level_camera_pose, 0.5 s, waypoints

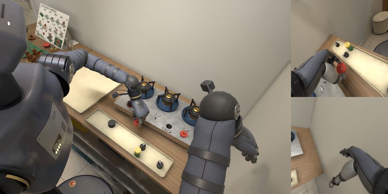R 271 439 243, 0 100 0, 100 0 6, 96, tips 15 -12 123, 21 106 124, 4 106 125, -13 107 122, -28 104 102. L 23 758 562, -1 100 1, -54 -1 84, 23, tips 16 -21 124, 15 -73 125, 6 -44 66, -10 -41 59, -21 -41 54. Base. Camera 871, 6 71 70, 100 -9 0
R568610311500600500600500506096t500500500i500500500m500500500r500500500l500500500 L506689390499600501446499584023t500500500i500500500m500500500r500500500l500500500 B500500500

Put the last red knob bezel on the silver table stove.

L531688406499600500472500596008t500491499i501509499m500500498r499499498l500499498
